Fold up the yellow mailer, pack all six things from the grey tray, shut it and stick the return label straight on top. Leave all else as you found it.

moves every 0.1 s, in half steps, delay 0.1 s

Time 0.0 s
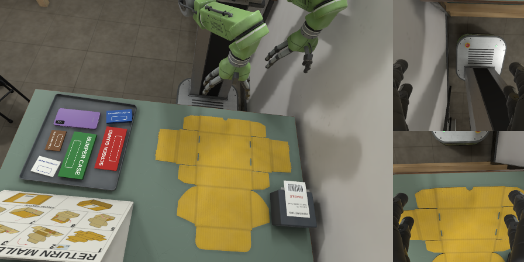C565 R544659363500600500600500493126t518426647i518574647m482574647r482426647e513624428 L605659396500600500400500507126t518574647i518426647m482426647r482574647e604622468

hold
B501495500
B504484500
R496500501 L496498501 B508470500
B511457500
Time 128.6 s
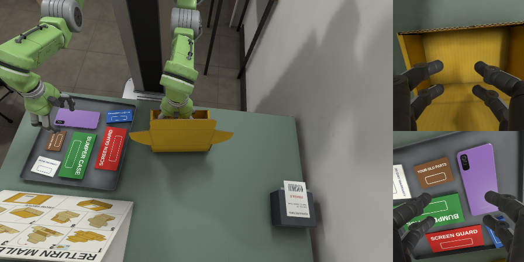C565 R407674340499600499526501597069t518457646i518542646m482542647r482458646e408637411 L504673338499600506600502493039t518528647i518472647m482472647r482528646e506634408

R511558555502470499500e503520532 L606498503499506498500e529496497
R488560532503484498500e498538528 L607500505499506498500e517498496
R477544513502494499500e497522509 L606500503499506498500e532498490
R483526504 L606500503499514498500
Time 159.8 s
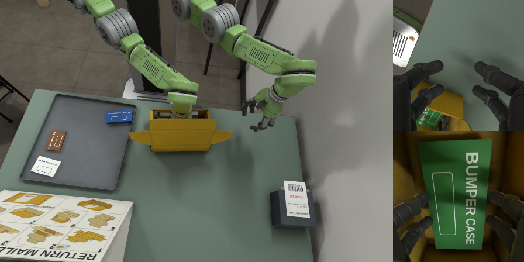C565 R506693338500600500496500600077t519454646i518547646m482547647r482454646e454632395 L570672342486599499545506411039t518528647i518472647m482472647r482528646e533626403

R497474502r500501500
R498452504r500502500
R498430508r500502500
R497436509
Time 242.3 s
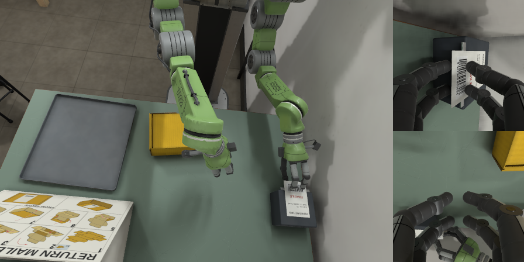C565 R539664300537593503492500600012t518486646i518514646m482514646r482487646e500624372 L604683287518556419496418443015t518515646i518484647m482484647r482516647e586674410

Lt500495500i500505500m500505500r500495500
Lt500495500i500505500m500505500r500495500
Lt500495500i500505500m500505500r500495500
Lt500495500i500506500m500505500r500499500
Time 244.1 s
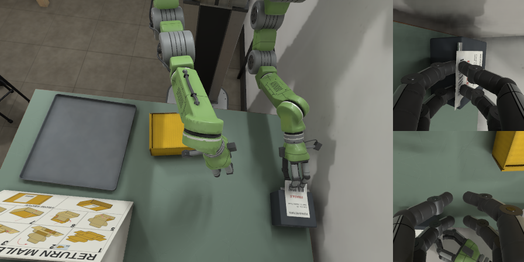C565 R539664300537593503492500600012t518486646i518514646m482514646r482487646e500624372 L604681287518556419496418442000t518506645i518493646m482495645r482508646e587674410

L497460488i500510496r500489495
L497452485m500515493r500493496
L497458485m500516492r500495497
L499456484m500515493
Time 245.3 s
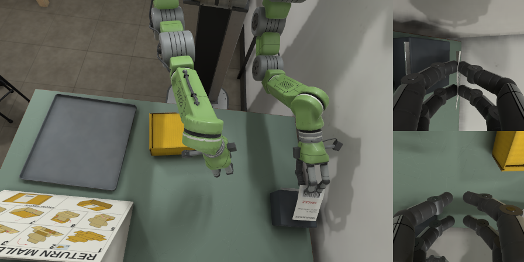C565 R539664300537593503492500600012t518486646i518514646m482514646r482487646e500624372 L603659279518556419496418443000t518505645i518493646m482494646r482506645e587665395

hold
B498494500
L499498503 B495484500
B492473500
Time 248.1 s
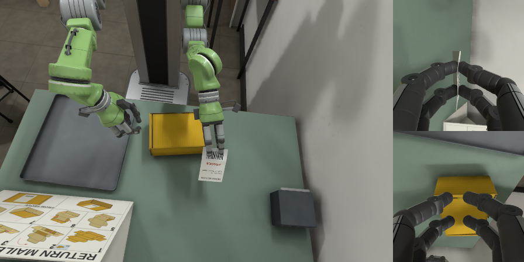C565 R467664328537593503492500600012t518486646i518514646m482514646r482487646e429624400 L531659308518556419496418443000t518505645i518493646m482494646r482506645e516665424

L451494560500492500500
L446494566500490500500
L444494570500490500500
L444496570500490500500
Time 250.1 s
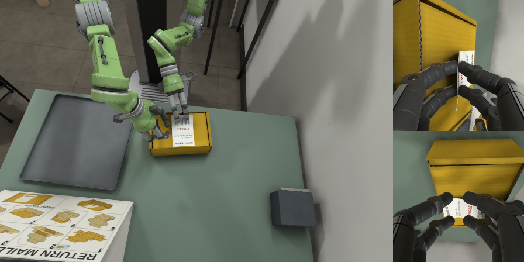C565 R492670327543590501493503600012t518486646i518514646m482514646r482487646e438627398 L506677344530556423505418443000t518505645i518493646m482494645r482506645e515674456

R574518498497502495500
R562518499497502495500
R542522501
R521526503
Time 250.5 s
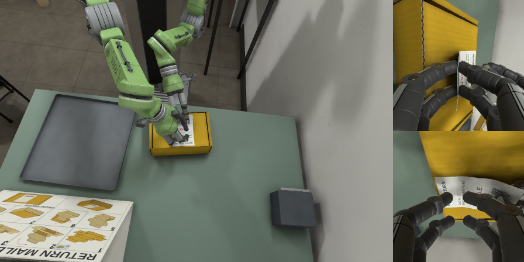C565 R508675326546589500493504600012t518486646i518514646m482514646r482487646e447628397 L506677343530556423505418443000t518505645i518493646m482494645r482506645e515674456

R506526501 Lm500514492r500494498
R500524500
R498520501
Ri500503502
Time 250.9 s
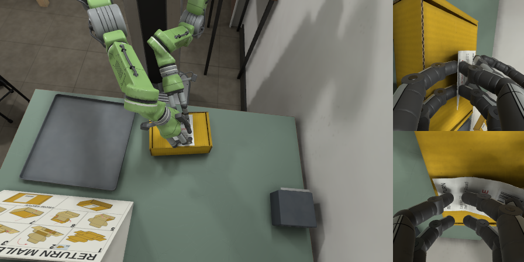C565 R509678326547588499493505600009t518487646i518512645m482514646r482487646e447629397 L506677344530556423505418443000t518506645i518494646m482495645r482507645e515674456

Ri500502501m500499500r500501500
Rt500502499i500497499m500494498r500506498 Lt500495498i500508496m500511494r500495498
Rt500506498i500492497m500489496r500511496 Lt500496498i500506497m500509495r500496499
Rt500507497i500489496m500488495r500512495
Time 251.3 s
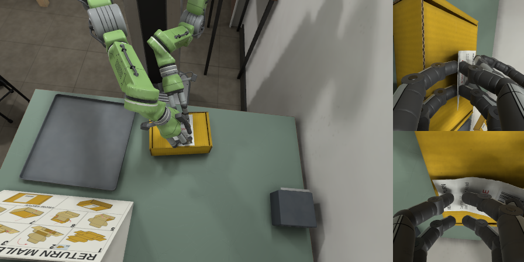C565 R509678326547588498493505600008t518487645i518512645m482510645r482490645e447629396 L506677344530556423505418443000t518506645i518494646m482495645r482507646e515674456

hold
Rt501496503i500508504m500508503r500492503 L500498500m500509496
Rt501494504m500508503
Rt501493504
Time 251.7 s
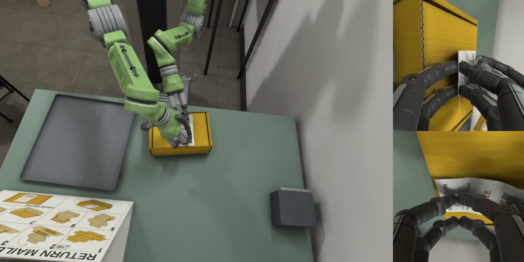C565 R509678326547588498493506600001t518490645i518507644m482511646r482489646e447629397 L506677344530556423505418443000t518506645i518494646m482495645r482507646e515674456

R497514507t501493504i500508504
Rt501493503i500509503
Rt502492503i500510503 Lt500498499i500503499m500504498r500498499
Ri500510503 L498498501t500499500i500501500m500501500r500499500
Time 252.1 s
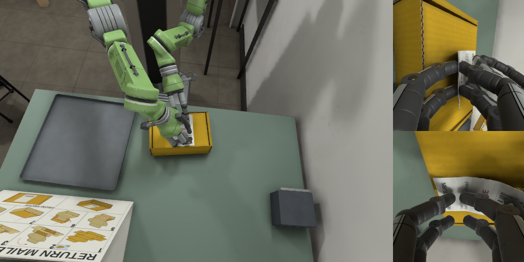C565 R509678326547588498493506600005t518489646i518510645m482514647r482486647e447629397 L506677344530556423505418443000t518506645i518493646m482495645r482507646e515674456

Rt501491503i500510503 L497496499t500501500i500499500m500499500r500501500
Ri500510504 L499496498t500502500i500498500m500498500r500502500
Rt501490504 L500496500t500502500i500498500m500498500r500503500
Ri500510504 Lt500503500i500497500m500497500r500505501
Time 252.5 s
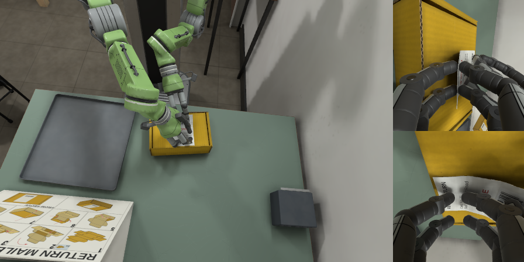C565 R509678326547588498493506600008t519488646i518512646m482514647r482486647e447629397 L506677343530556423505418443000t518508645i518491646m482493646r482507646e515674456

Rt501491503i500510504 L498498501t500505501i500495500m500493500r500508501
Rt501491503i500510503 Lt500505501m500492500r500508501
Rt501491503i500511503 Li500496501m500493500r500508501
Lr500507501
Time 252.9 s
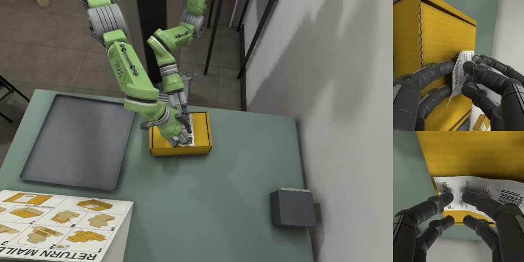C565 R509678326547588498493506600010t519486647i518513646m482514647r482486647e447629397 L506677343530556423505418443010t518513646i518487646m482486646r482512646e515674456

Ri500511503 Lt500501500i500499500m500496500r500507501
Rt501491502 Lt500501500
hold
L498500504m500497501r500506502
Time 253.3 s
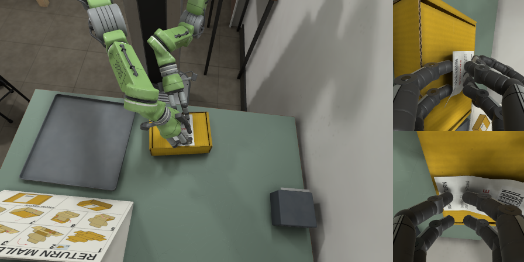C565 R509678326547588499493505600012t519485647i518513646m482514647r482486647e447629396 L506676343530556423505418443013t518515646i518486646m482485646r482514646e515674456

Rt500493502i500512503 L497500507r500506502
L496500512
L497500517
Rt500495502 L496500519
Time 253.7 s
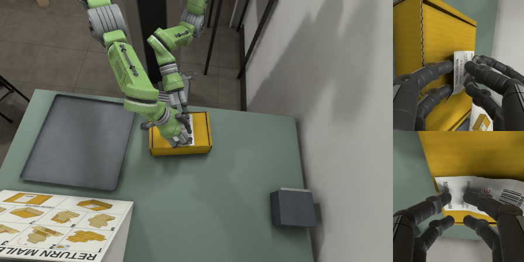C565 R509678326547588498493506600015t518483647i518515646m482514647r482486647e447629396 L506676344530556423505418443013t518515646i518486646m482485647r482519647e515674457

L497500521r500498500
Rt501497502i500509503 L497502521r500496499
Rt501498501 L497502521r500496499
Rt501499501i500509503 L498502526
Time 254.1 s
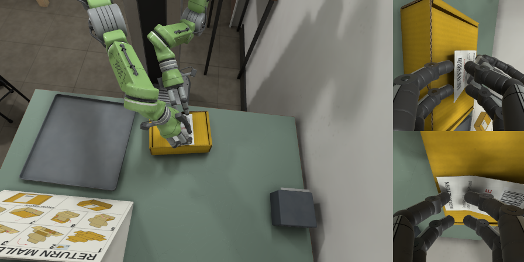C565 R509678326547588498493506600017t518482648i518516647m482514647r482486647e447629397 L506676349530556423505418443013t518515646i518486646m482486646r482517647e517674460

Rt500499501i500508503 L498496533m500498501
Rt500500501 L498492540m500501500r500499500
Rt500501500i500507503 L498486543m500502500
L496488534
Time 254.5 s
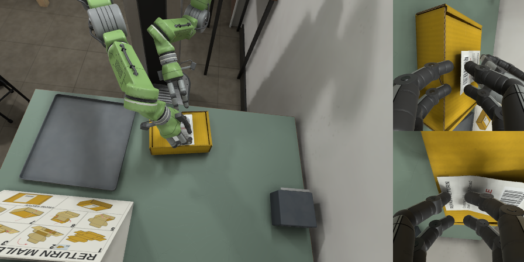C565 R509678326547588498493506600017t518483648i518516647m482514647r482486647e447629397 L505675357530556423505418443013t518515646i518486646m482483647r482515647e521673466

Rt501502500
Ri500507503 L499500503
Rt501503499i500506503
Rt501503499 Lm500501500
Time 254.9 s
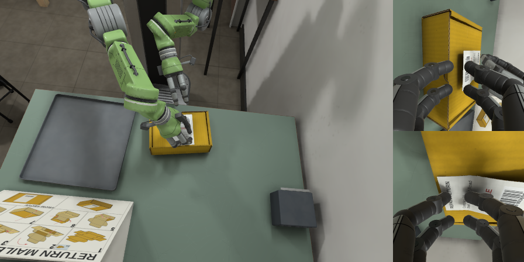C565 R509678326547588498493506600016t518483648i518516647m482514647r482486647e447629397 L505674359530556423505418443013t518515646i518486646m482484647r482515647e522672467

Rt501504499 L511494502502502499500t500506500i500494500m500495500r500506500
Ri500505502 L533486502506506498500t500512500i500488500m500489500r500511500
R501518512503500498500 L557476502510508500500t500516500i500484500m500484499r500516500
R503516522505500494500t500503499 L575468504513510501500t500517500i500482500m500482500r500517500
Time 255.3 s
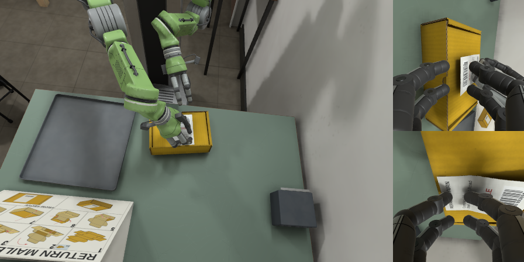C565 R509678326547588498493506600014t519485647i518515647m482514647r482486647e447629397 L510672359528558424503420440030t518524647i518478646m482478647r482522647e521672468

R505514535507498493500 L577466506514510500500t500517500i500482500m500482500r500518500
R504514548508498497500 L567470505512510499500t500511500
R502514552 L544478504509506499500
R499512552507500500500i500511504 L519490504504502499500
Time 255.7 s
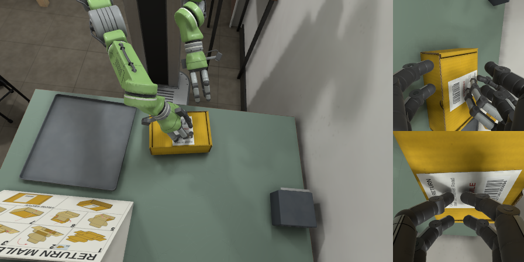C565 R510678332550587500493504600008t519487646i518511646m482514647r482486647e446633400 L525666360522565428499426433067t518542647i518459646m482459647r482541647e516669469

R496512551i500510503 L504496502
R498510550506498501500i500510503
R494498541503498505500t500499500
R490482521502498511500
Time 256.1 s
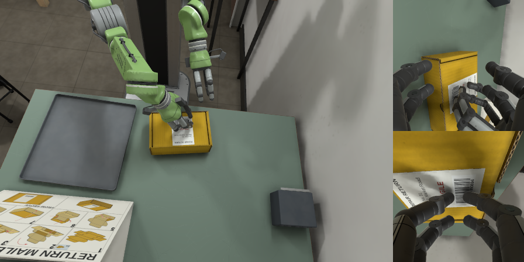C565 R509678342549587502492501600011t519488646i518514647m482514647r482486647e444638407 L526666360522566428498427432069t518543647i518458646m482457647r482543647e515668468

R490474507502500511500
R493480500502500506500i500496498
Ri500493497
hold
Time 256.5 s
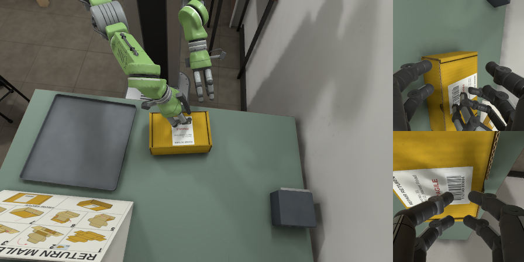C565 R508675343544590503492500600017t519487646i518519648m482514647r482486647e445635408 L526666360522566428498427432069t518543647i518458646m482457647r482543647e515668468

Ri500496499
R499498503
hold
R499498503
R499498503 L498500504
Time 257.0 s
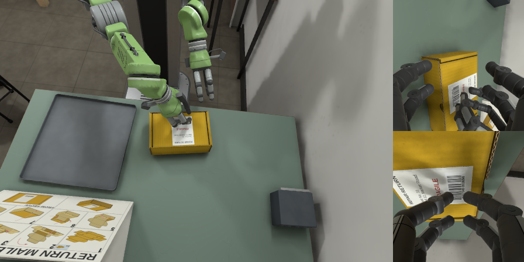C565 R508675343544590504492500600011t519487646i518514647m482514647r482486647e445635408 L526666360522566428498427432069t518543647i518458646m482457647r482543647e515668468

hold
hold
hold
R473490499499500506500t500494500i500506500m500506500r500494500 L498498501
R443482495498500511500t500488500i500511500m500511500r500489500
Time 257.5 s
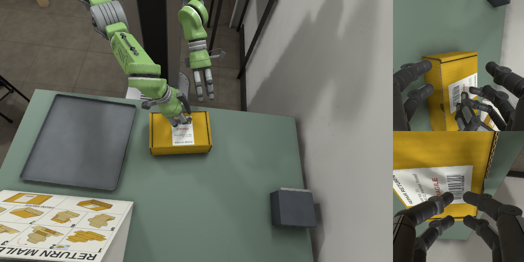C565 R508675343543590504492500600012t519486646i518514647m482514647r482486647e445634408 L526666361522566428498427432069t518543647i518458646m482457647r482543647e515668469

R419474492498500516500t500484500i500516500m500516500r500484500
R406470489499500520500t500483500i500518500m500517500r500482500
R398468489499500520500t500487500i500514500m500514500r500486500
R400470488499500520500
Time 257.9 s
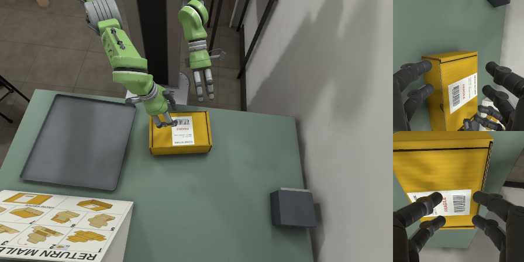C565 R493670341534594502492501600044t519469646i518529647m482529647r482470647e441631408 L526666360522566428498427432069t518543647i518458646m482457647r482543647e515668468

R413474489501500519500i500504500
R432478493501500516500
R462486497500500510500
hold
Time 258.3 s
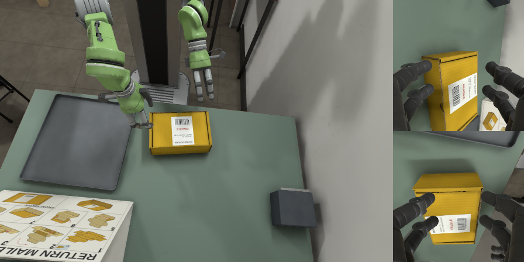C565 R474665338522597502493500600059t519462646i518537647m482537647r482463647e436626407 L526666360522566428498427432069t518543647i518458646m482457647r482543647e515668469

hold
hold
R519506499501498494500
R542514493502498489500
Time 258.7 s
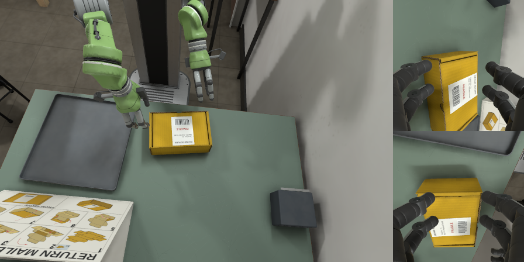C565 R473664338521598501493500600059t519462646i518538647m482538647r482463647e436625407 L526666360522566428498427432069t518543647i518458646m482457647r482543647e515668469

R563520489504500485500
R576522487505500482500
R582524485505500479500
R579526485503500479500
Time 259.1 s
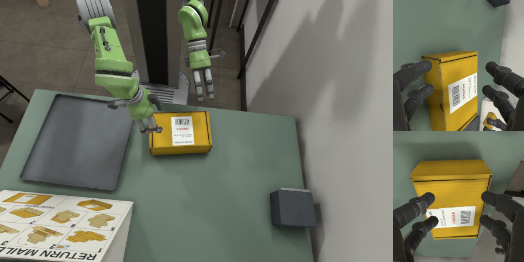C565 R485668336530595505491497600060t519462646i518538647m482538647r482463647e439626403 L526666360522566428498427432069t518543647i518458646m482457647r482543647e515668469

R570524489502500482500
R556522491500502483500
R539524493500502486500
R522526497499500488500
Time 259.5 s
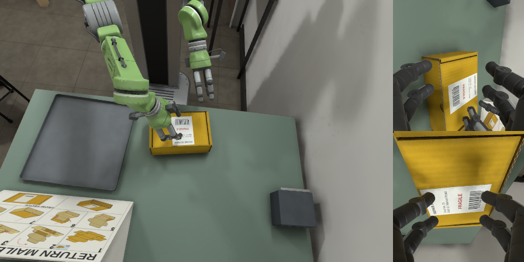C565 R501674333542591508491495599060t519462646i518538647m482538647r482463647e444627398 L526666360522566428498427432069t518543647i518458646m482457647r482543647e515668469

R508522497
R497514495
R492510491
R489508491t500497501
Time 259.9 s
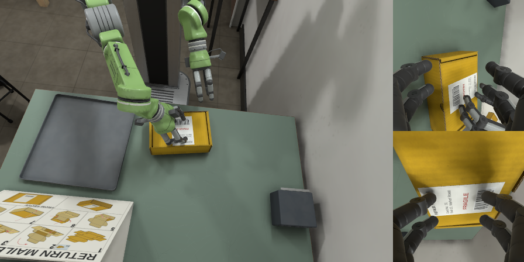C565 R504678332546588508491496599057t518464646i518538647m482538647r482463647e444629397 L526666361522566428498427432069t518543647i518458646m482457647r482543647e515668469

R490508492
Rt501494501
hold
Rt501491502
